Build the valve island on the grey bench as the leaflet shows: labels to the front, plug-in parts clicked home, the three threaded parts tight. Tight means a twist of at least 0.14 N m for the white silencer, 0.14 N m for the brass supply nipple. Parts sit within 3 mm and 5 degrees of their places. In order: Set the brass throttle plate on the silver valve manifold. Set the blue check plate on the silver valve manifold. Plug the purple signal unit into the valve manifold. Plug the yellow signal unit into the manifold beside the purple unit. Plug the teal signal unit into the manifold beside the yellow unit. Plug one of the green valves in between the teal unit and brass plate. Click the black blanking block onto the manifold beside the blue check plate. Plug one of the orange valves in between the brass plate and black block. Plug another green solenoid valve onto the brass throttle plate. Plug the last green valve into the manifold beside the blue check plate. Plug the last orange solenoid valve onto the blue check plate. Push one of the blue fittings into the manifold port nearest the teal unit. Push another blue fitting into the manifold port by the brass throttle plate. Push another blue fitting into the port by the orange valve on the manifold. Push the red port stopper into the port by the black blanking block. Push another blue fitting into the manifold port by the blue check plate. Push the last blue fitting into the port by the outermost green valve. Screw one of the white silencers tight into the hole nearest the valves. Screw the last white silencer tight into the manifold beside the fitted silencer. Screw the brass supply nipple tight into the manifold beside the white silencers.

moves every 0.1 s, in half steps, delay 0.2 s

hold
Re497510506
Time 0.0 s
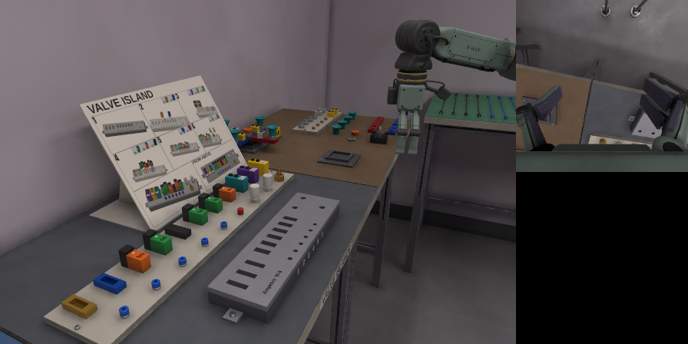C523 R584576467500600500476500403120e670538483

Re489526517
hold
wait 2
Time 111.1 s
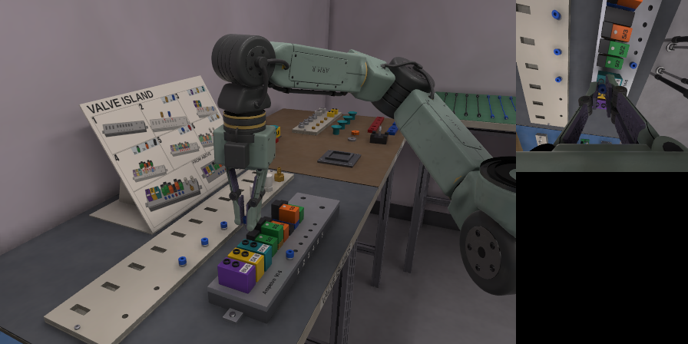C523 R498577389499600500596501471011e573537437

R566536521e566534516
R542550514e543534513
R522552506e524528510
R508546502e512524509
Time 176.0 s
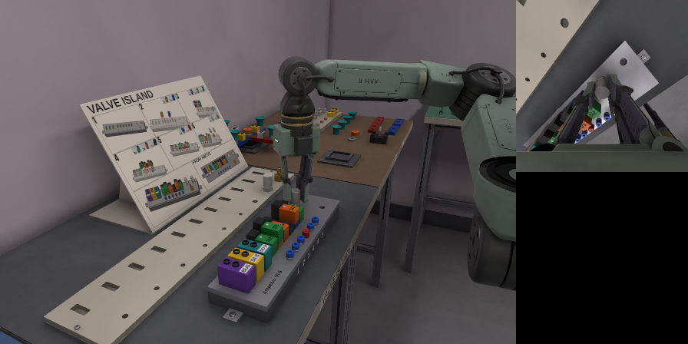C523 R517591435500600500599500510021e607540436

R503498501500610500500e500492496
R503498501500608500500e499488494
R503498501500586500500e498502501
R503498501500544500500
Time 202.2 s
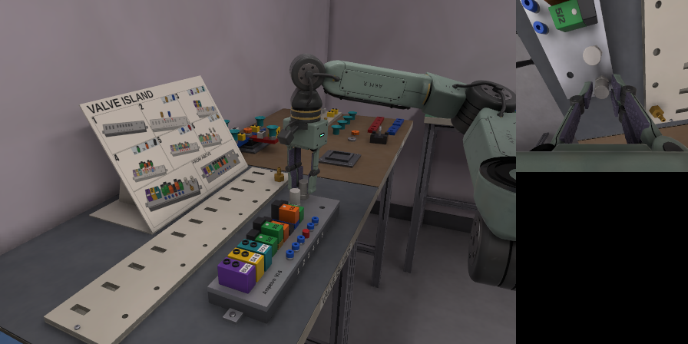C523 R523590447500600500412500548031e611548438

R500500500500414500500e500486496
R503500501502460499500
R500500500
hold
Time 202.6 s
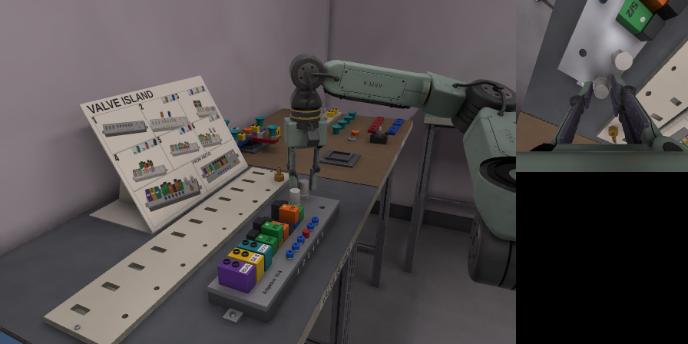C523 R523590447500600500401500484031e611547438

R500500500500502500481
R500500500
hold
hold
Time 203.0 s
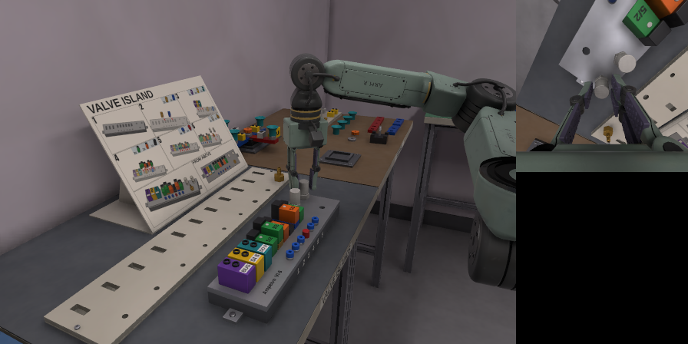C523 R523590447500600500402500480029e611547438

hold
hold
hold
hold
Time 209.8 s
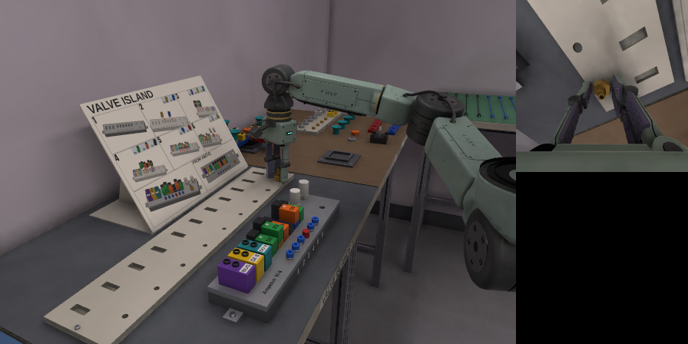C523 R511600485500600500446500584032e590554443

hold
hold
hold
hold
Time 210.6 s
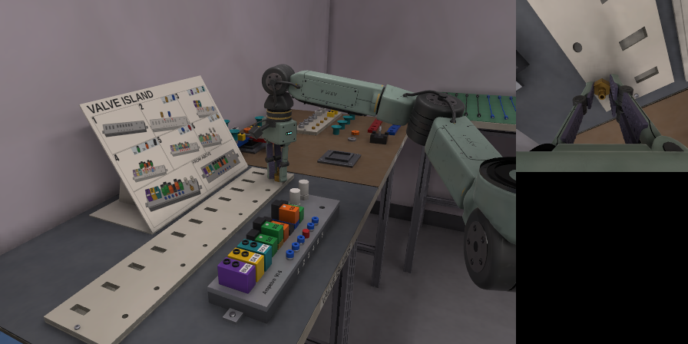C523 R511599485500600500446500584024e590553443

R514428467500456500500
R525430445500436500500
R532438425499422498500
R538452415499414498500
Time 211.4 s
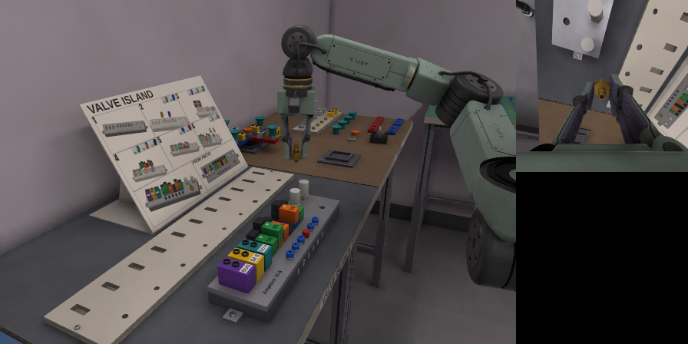C523 R522576458499600501400499499024e606543437

R539522413496406497500e547516490
R531540428497412499500e543518490
R521552447497420499500e532524496
R513554470497436499500
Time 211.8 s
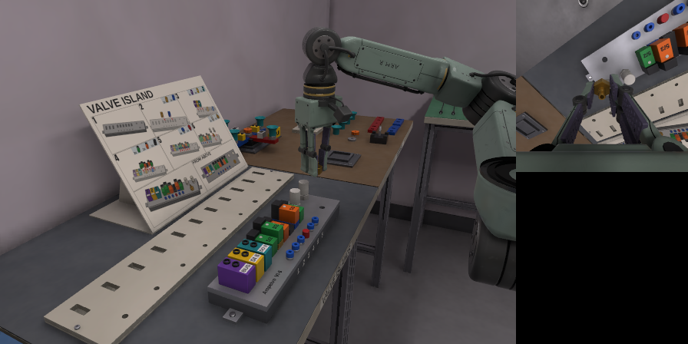C523 R530579441500600501421501439024e615543435

R504550486497452499500
R502536495500476500500
R501522497500492500500
hold
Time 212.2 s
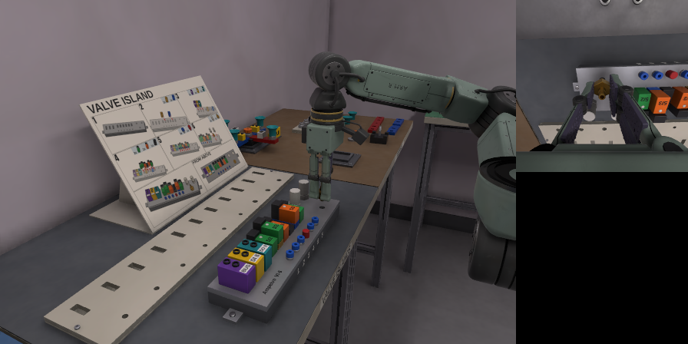C523 R532590435500600500454500411024e620552436

hold
R500500500
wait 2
R500504500
R500508500
R500508500
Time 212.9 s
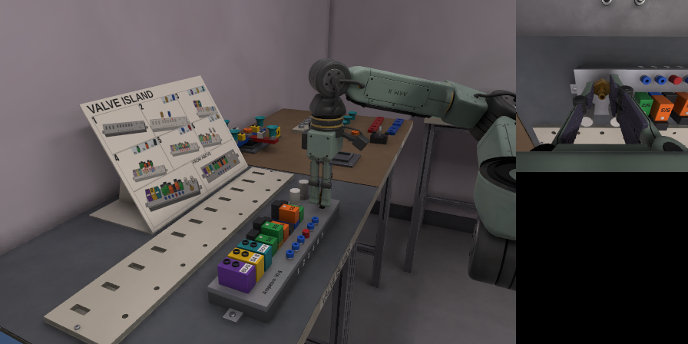C523 R533592435500600500455500411024e620553436

R500508500
R500508500
R500506500
R500504500
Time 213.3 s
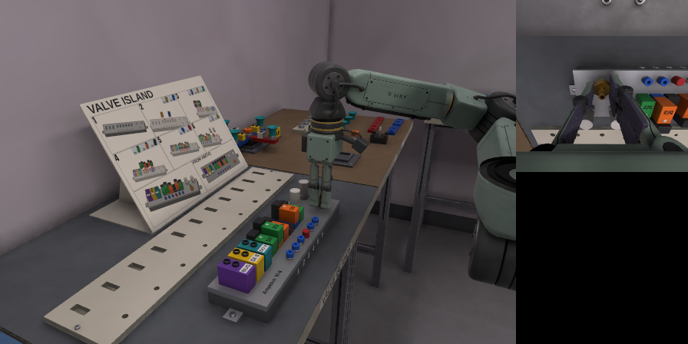C523 R532593435500600500455500411024e620554436

hold
hold
R500504500500544500500
R500504500500590500500
R500504500500608500500
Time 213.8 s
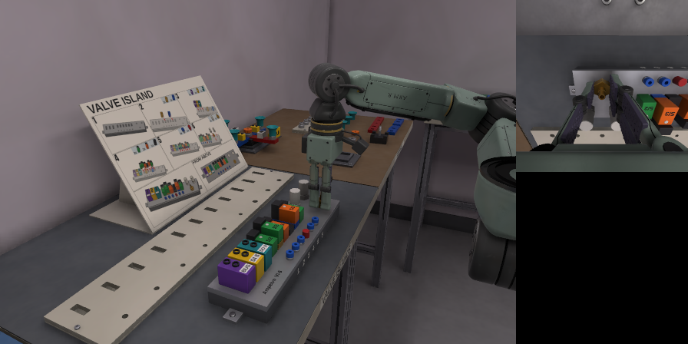C523 R532594435500600500451500413024e620554436

R500504500500608500500e509450479
R500504500500608500500
R500504500500608500500e504472486
R500504500500608500500e501488493
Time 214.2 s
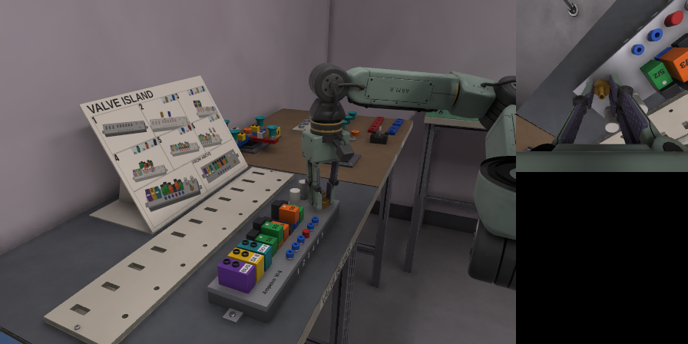C523 R532594435500600500401500483024e622543432

R500504500500608500500e501496497
R500504500500608500500e502498499
R500504500500608500500e500508504
R500504500500608500500e500500500
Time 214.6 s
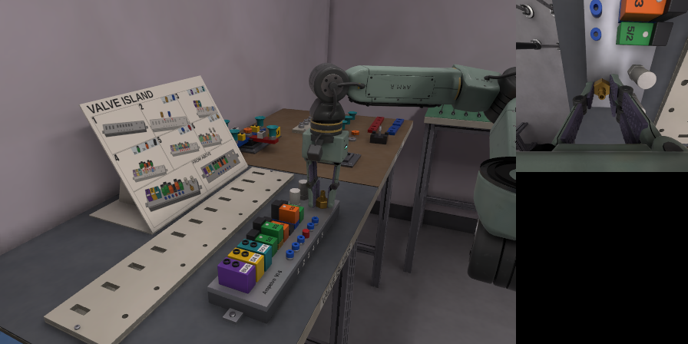C523 R532594435500600500414500552024e622541431

R500504500500608500500e500502500
R500504500500608500500e500502500
R500504500500608500500e501504502
R502504499500606500500e502498499
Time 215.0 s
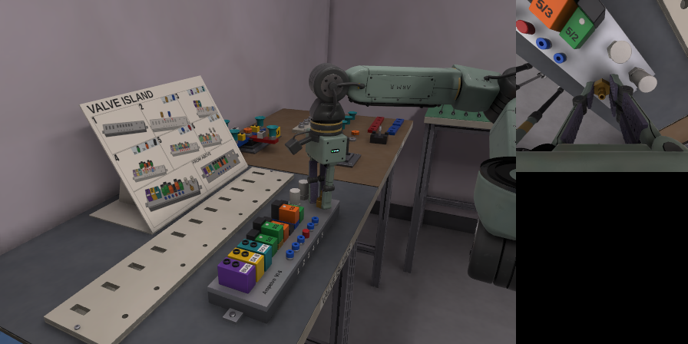C523 R532594435500600500489500599024e622541431

R502504499500608500500e500502500
R502504499500610500500e499508503
R500504500500606500500e500502500
R500504500500606500500e500500500
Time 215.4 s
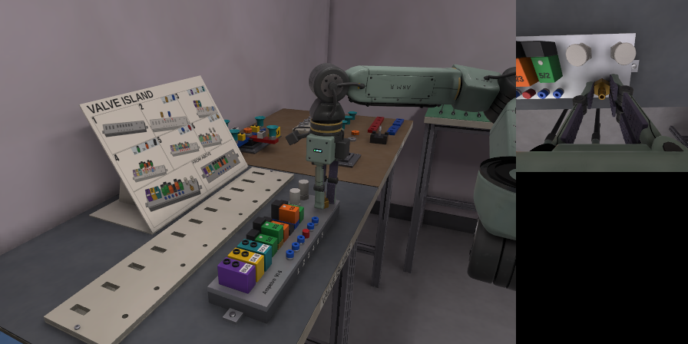C523 R532594435500600500556500583024e622541431

R500504500500606500500e502498499
R500502500500606500500e500508504
R500502500500608500500e502498499
R500502500500608500500e500502500
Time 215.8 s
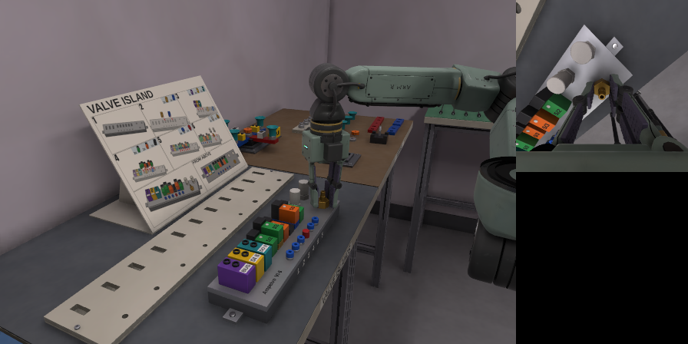C523 R532594435500600500600500507024e622542431

R500502500500608500500e501496497
R500502500500606500500e500500500
R500502500500600500500e501494497
R500502500500562500500
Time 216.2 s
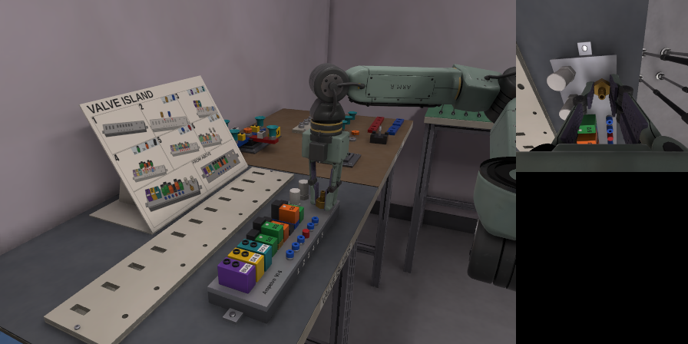C523 R532594435500600500574500432024e623541431

hold
R500502500500504500500
hold
hold
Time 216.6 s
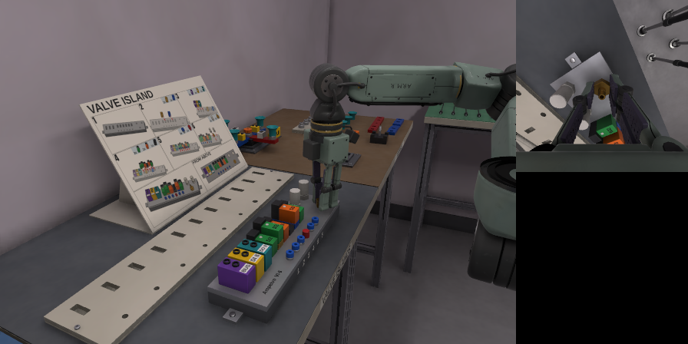C523 R532594435500600500552500414024e623539430

R500502500500498500512
hold
hold
hold
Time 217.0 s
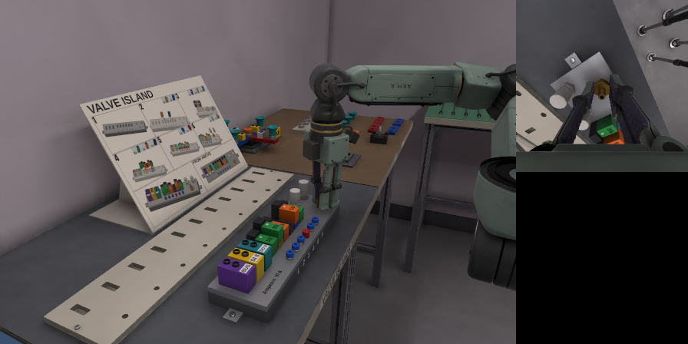C523 R532594435500600500552500415030e623540430

R500500500500492500500
R500500500500456500500
R500498500500416500500
R500498500500398500500e494548522
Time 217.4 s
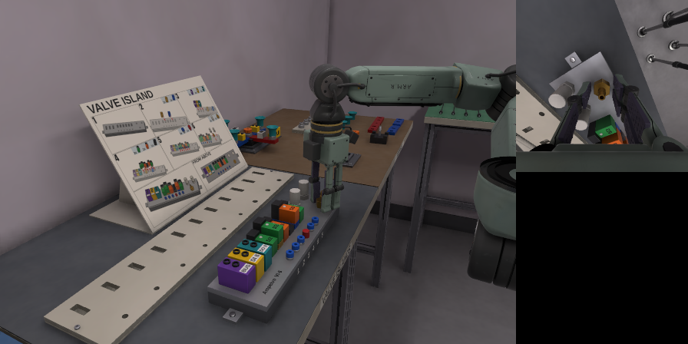C523 R533594435500600500564500423037e623541431

R500498500500392500500
R500500500500394500500e497526511
R499500498500394500500e496508505
R500500500502392499500e498500501
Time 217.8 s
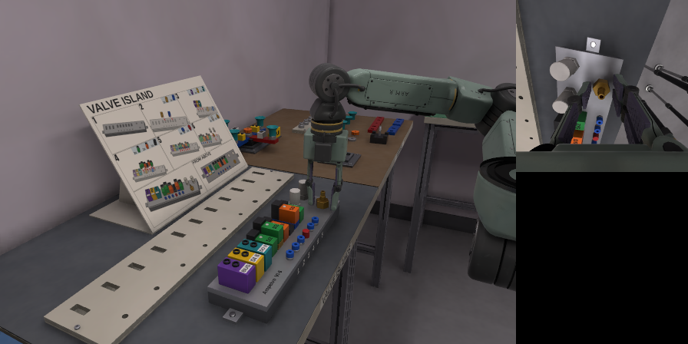C523 R533594435500600500600500491037e622550434

R500500500500392500500e500500500
R500500500500396500500e501494497
R500500500500394500500e500500500
R500500500500394500500e500500500
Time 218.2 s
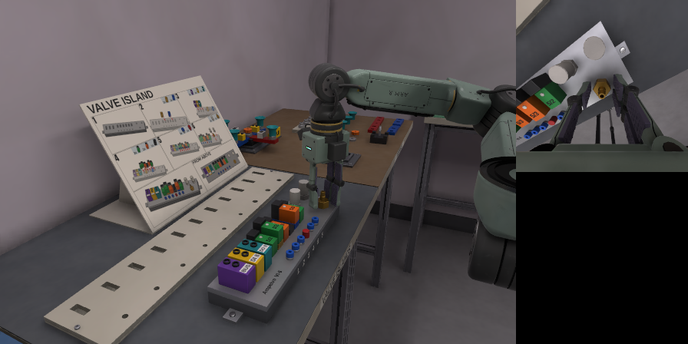C523 R533594435500600500582500558037e621550435

R500502500500394500500e500502500
R500500500500394500500e499496498
R500500500500394500500e498500501
R500500500500396500500e500498500
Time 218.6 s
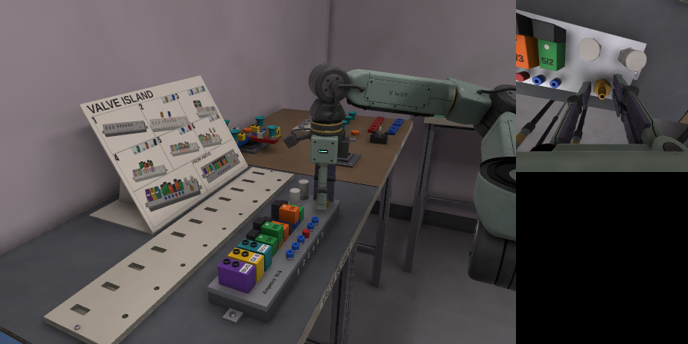C523 R532594435500600500504500600037e621550434

R500500500500394500500e500500500
R500500500500394500500e497498499
R500500500500392500500e500502500
R500500500500394500500e500500500
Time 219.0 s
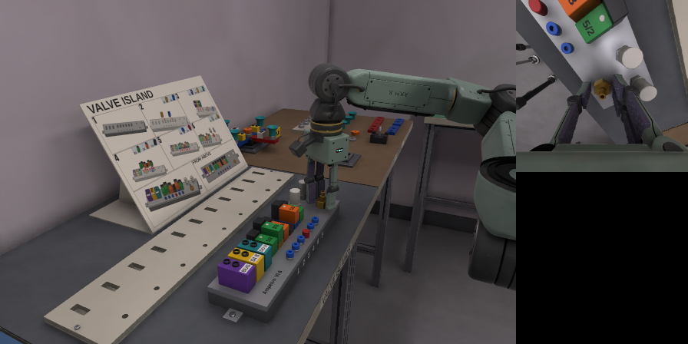C523 R532594435500600500431500573037e621550434

R500500500500396500500e500500500
R500500500500394500500e497508504
R500500500500392500500e498502501
R500500500500394500500e498502501
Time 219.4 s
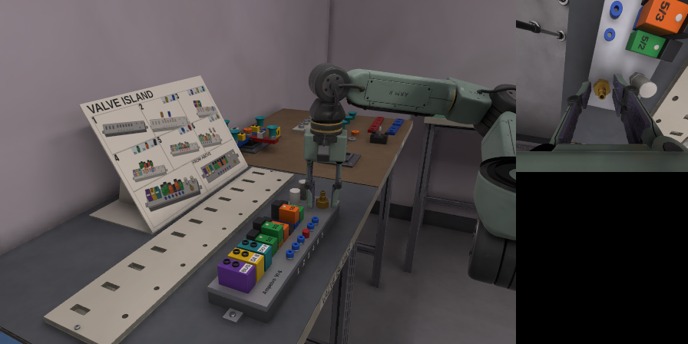C523 R532594435500600500400500501037e621551435

R500500500502396499500e499494498
R500500500500392500500
R500500500500400500500e502498499
R500502500500438500500e503484494
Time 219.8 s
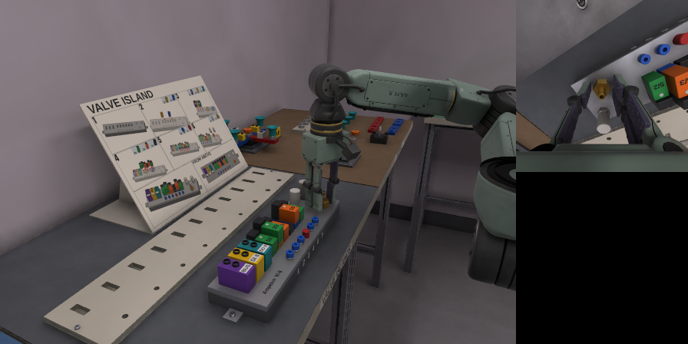C523 R532594435500600500423500436037e621550435

R500500500
R500500500500496500500
R501500502500500500478
hold
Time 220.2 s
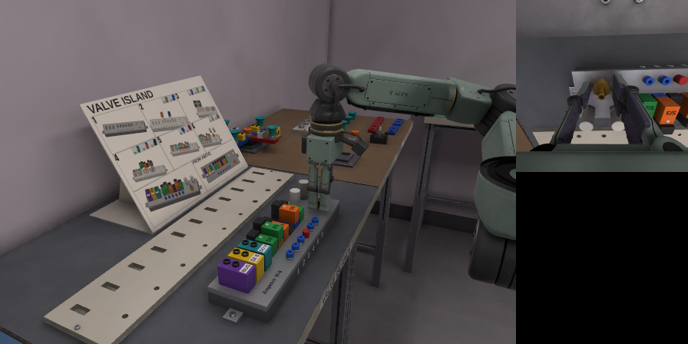C523 R532594435500600500452500412037e621550434

R500500500
hold
hold
hold
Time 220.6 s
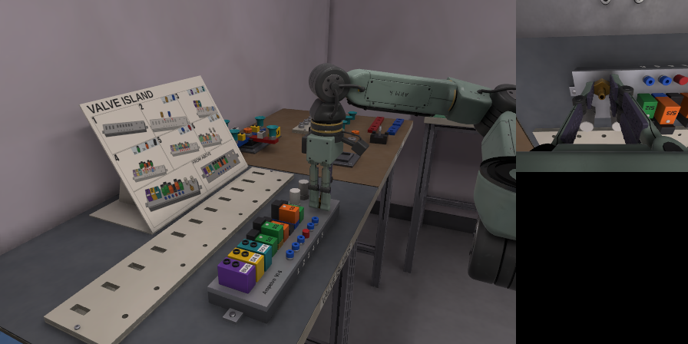C523 R533594435500600500452500412025e621550434

hold
hold
R500500500500508500500
R500500500500544500500
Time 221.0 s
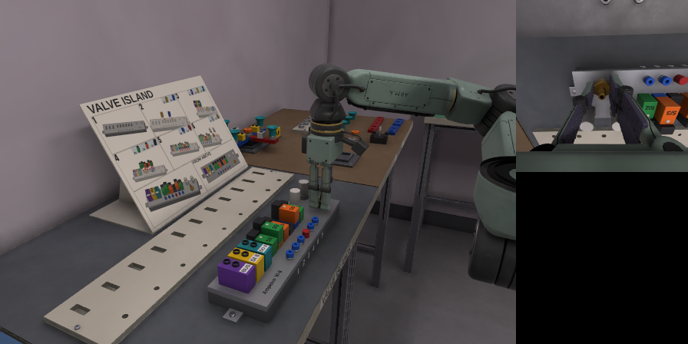C523 R533594435500600500452500412025e621550434

R500500500500584500500
R500500500500604500500e506450478
R500500500500604500500e503468485
R500500500500606500500e501486493
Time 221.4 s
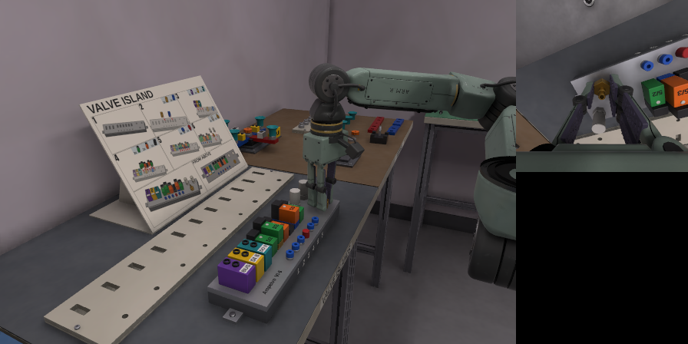C523 R532594435500600500414500448024e622543432

R500500500500608500500e502498499
R500500500500608500500e502496499
R500500500500606500500e499506503
R500500500500606500500e504498498
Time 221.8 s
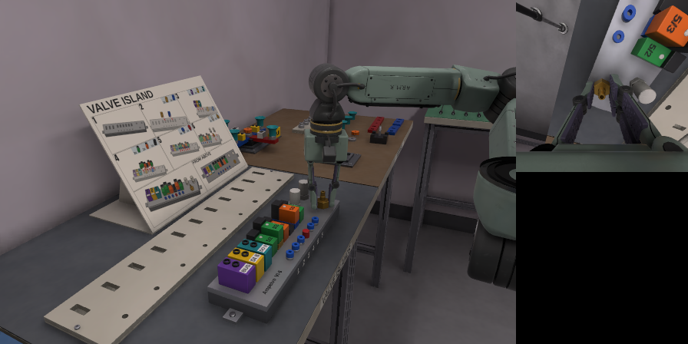C523 R532594435500600500401500516024e622541431

R500500500500606500500e503502501
R500500500500606500500e502498499
R502500499500608500500e501504502
R502500499500608500500e502500499
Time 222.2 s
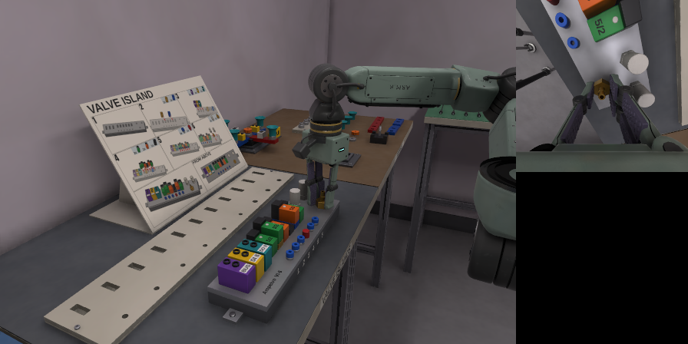C523 R532594435500600500443500582024e622541431

R502500499500608500500e502500499
R502498499500604500500e501496497
R502498499500604500500e502500499
R502498499502606499500e499504503
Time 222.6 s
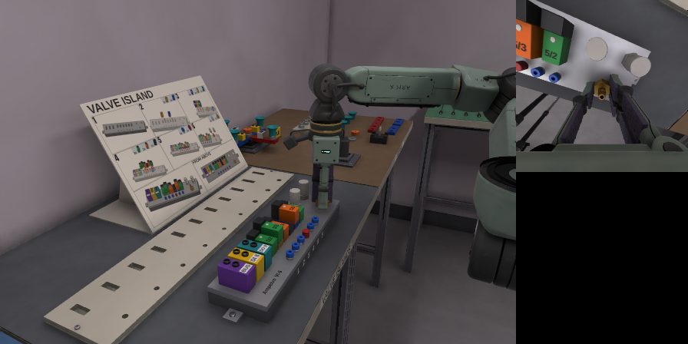C523 R532594435500600500520500598024e622541431

R502498499500606500500e502500499
R502498499500604500500e501496497
R502498499502608499500e499494498
R502498499500606500500e499506503
